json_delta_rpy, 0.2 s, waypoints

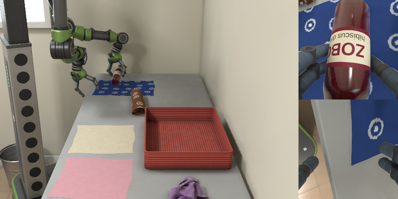R 261 -2 819, 44 -23 -87, 77 -39 50, 82, tips 0 -50 145, 12 49 147, -12 49 147. L 457 36 876, -7 -56 -82, -74 58 -33, 44, tips 0 32 144, 12 -31 146, -12 -27 146. Base. Camera -360 -2001 1587, 42 83 -37, 89 -45 0

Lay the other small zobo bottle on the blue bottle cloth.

{"right": {"position": {"x": -0.2, "y": 0.3, "z": 0.1}, "thumb": {"thumb_x": 0.0, "thumb_y": -0.3, "thumb_z": 0.0}, "index": {"index_x": 0.0, "index_y": 0.3, "index_z": 0.0}, "middle": {"middle_x": 0.0, "middle_y": -0.8, "middle_z": 0.0}}, "left": {"position": {"x": -1.6, "y": -10.9, "z": -9.0}, "rotation": {"roll": -4.5, "pitch": 8.4, "yaw": 4.9}, "grip": 0.23, "thumb": {"thumb_x": 0.0, "thumb_y": -17.9, "thumb_z": -4.9}, "index": {"index_x": 0.0, "index_y": 16.7, "index_z": -4.0}, "middle": {"middle_x": 0.0, "middle_y": 14.6, "middle_z": -4.0}}, "base": {"forward": -0.1, "left": -0.1, "turn_left": 0.0}}
